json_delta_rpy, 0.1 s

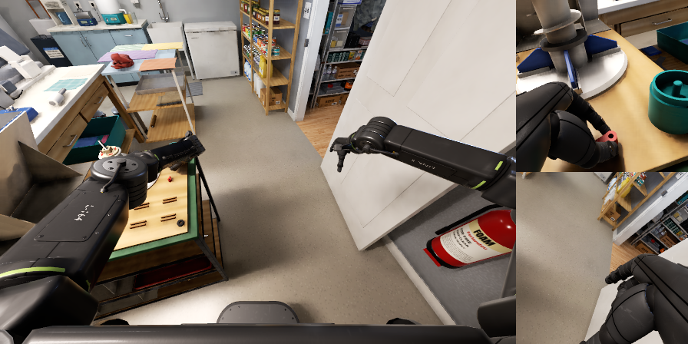R 575 -279 153, 0 0 -100, 100 0 0, 61, tips 13 -11 103, 12 89 104, 6 37 62, -8 34 56, -18 32 50. L 680 362 26, 47 17 -86, 34 -94 0, 2, tips 13 -29 104, 13 -50 105, 5 -37 58, -8 -34 52, -18 -34 46. Base. Head 0 49. Camera 133 -1 588, 66 0 -75, 0 -100 0

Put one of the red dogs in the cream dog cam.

{"right": {"position": {"x": 0.1, "y": -0.3, "z": -0.2}}, "left": {"position": {"x": -5.5, "y": 2.2, "z": 8.7}, "rotation": {"roll": 0.0, "pitch": 0.0, "yaw": -1.5}, "grip": 0.00}}
